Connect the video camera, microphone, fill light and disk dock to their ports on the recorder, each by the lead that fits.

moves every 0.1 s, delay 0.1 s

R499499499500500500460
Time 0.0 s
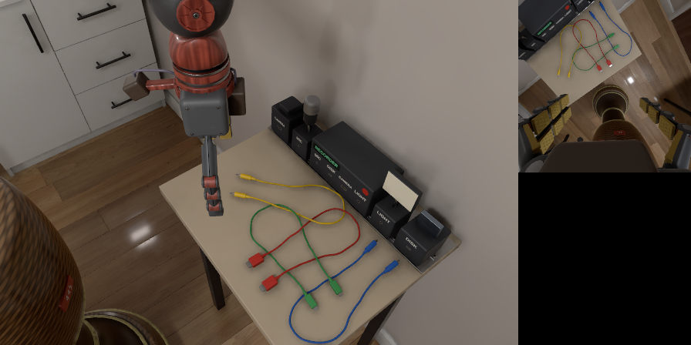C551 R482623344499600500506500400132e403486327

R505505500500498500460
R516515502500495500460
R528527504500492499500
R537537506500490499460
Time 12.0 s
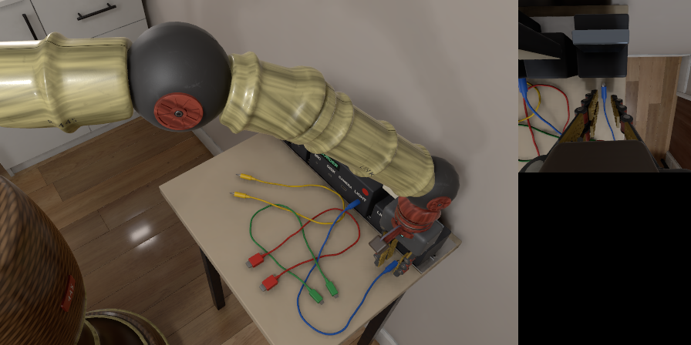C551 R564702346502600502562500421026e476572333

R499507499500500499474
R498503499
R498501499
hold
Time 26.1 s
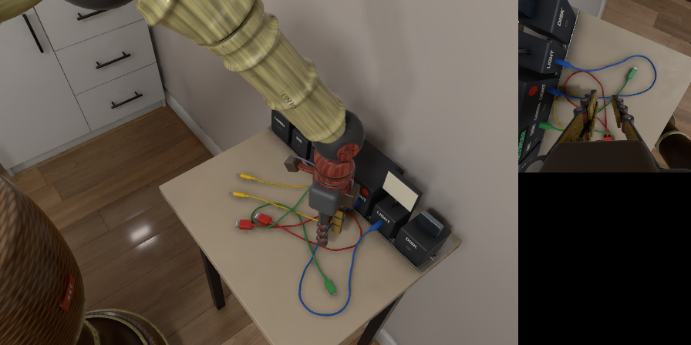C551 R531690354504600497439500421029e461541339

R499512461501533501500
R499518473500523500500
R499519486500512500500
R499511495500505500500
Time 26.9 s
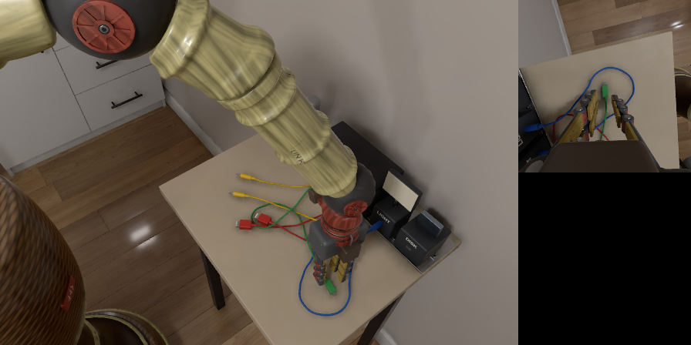C551 R531699340501600497410500456029e464547332

R500513497500499499500
R499514498
R499508499500500500471
R499503499
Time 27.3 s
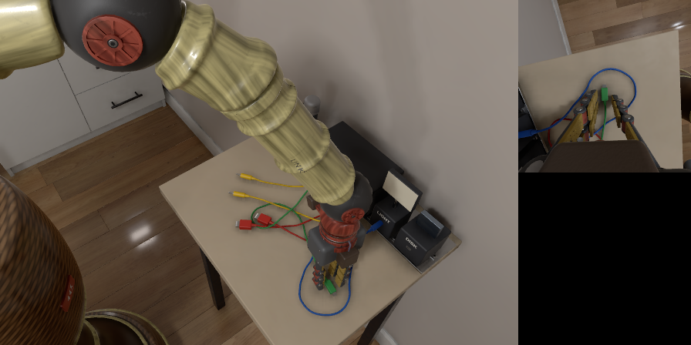C551 R531704339502600497411500455029e466551332

hold
hold
hold
hold
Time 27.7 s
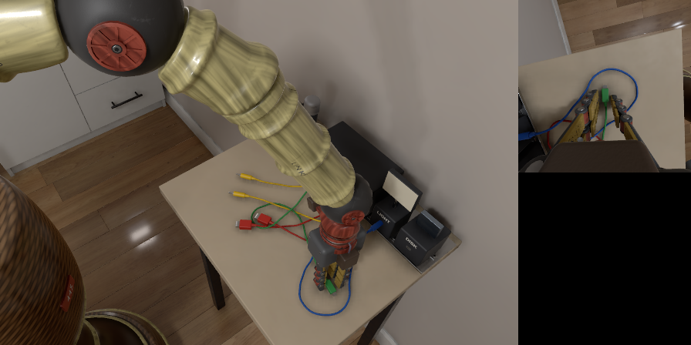C551 R532705339502600497411500455018e466552332

hold
hold
hold
R501486500500495500500
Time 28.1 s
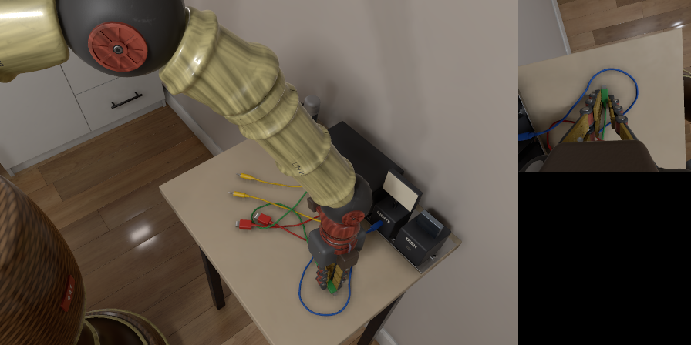C551 R531705339501600497411500455013e466551332

R505473500499488499500
R513465501499478499500
R517468502500470500500
R520476502500465500500
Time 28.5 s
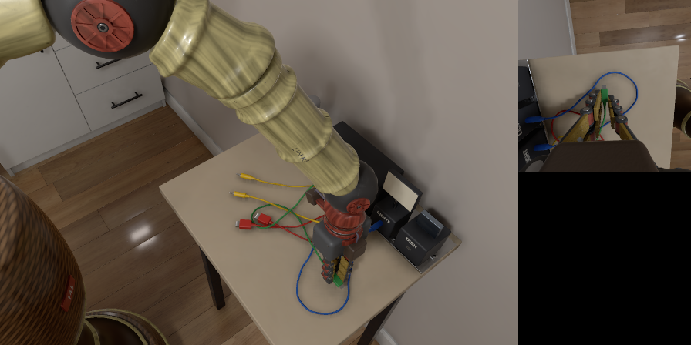C551 R535694340503600497424500434013e464545332

R520485502500464500500
R520493502499464500500
R520496502499464500500
R519498502500464499500
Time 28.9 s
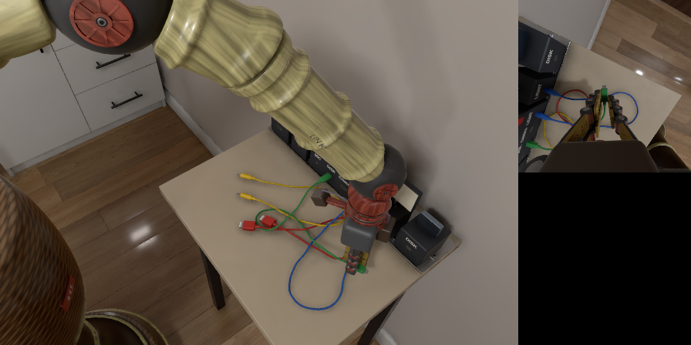C551 R544690341504600498469500405013e466547332

R519497502500465499500
R519498501500464499500
R520499502500464499500
R519506502500465499500
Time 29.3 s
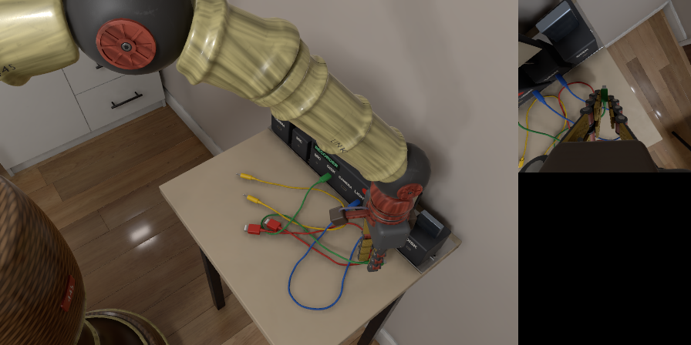C551 R553689343504600501523500403013e469553332

R520510504500467499500
R520513507500478499500
R519511511500490499500
R513507509
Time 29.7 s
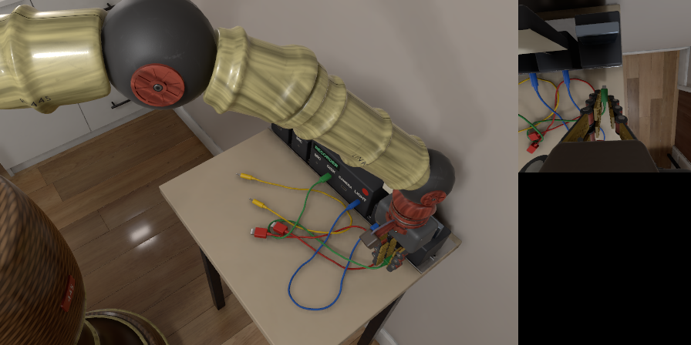C551 R563695346504600503559500419013e474566333

R507501505
R502497501
hold
R499498499
